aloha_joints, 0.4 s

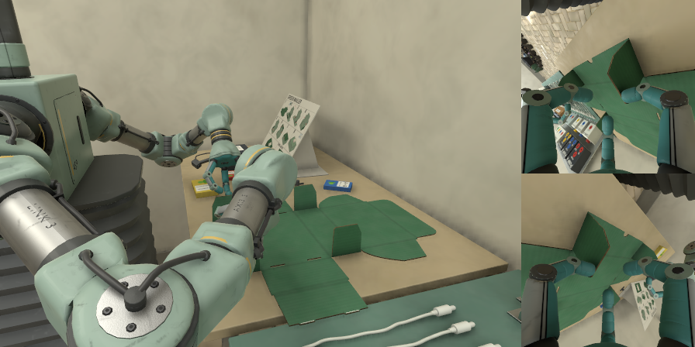R joints 58 56 -60 118 -105 79 123, 423 -141 90, 1 64 -77, 2 77 64, 45, tips 0 -29 133, 27 16 133, -27 16 133. L joints 46 35 -38 117 -129 107 118, 428 72 91, -2 -64 -77, 2 77 -64, 45, tips 0 29 133, 27 -16 132, -27 -16 132. Torso joints 309. Base. Camera 287 -734 441, 26 90 -34, 96 -28 -3
[0.797, 0.611, -0.660, 2.048, -2.258, 1.874, 2.064, 0.32, 0.000, 0.029, 0.133, 0.027, -0.016, 0.132, -0.027, -0.016, 0.132, 1.020, 0.976, -1.040, 2.065, -1.824, 1.387, 2.147, 0.32, 0.000, -0.029, 0.133, 0.027, 0.016, 0.133, -0.027, 0.016, 0.133, 0.309, 0.000, 0.000, 0.000]

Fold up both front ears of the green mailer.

[0.842, 0.520, -0.763, 2.048, -2.367, 1.888, 2.149, 0.34, 0.000, 0.034, 0.134, 0.027, -0.016, 0.132, -0.027, -0.016, 0.132, 1.062, 0.861, -1.104, 2.088, -1.967, 1.423, 2.290, 0.34, 0.000, -0.034, 0.135, 0.027, 0.016, 0.132, -0.028, 0.016, 0.132, 0.309, 0.000, 0.000, 0.000]
